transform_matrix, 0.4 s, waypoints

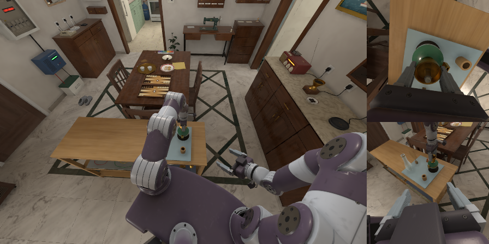R 309 -63 386, 34 75 -56, 92 -38 3, 94. L 525 288 160, 0 0 -100, -88 -47 0, 58. Base. Camera 8 32 1008, 53 26 -81, 44 -90 0
right matrix: 0.191 0.922 0.336 0.309 0.532 -0.385 0.754 -0.063 0.825 0.035 -0.564 0.386; gripper: 0.094
left matrix: 0.469 -0.883 0.000 0.525 -0.883 -0.469 -0.002 0.288 0.001 0.001 -1.000 0.160; gripper: 0.058
base: 0.000 0.000 0.000

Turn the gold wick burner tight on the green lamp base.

right matrix: 0.191 0.922 0.336 0.309 0.533 -0.385 0.754 -0.063 0.824 0.035 -0.565 0.386
left matrix: 0.421 -0.907 -0.001 0.525 -0.907 -0.421 -0.001 0.288 0.001 0.001 -1.000 0.157; gripper: 0.049
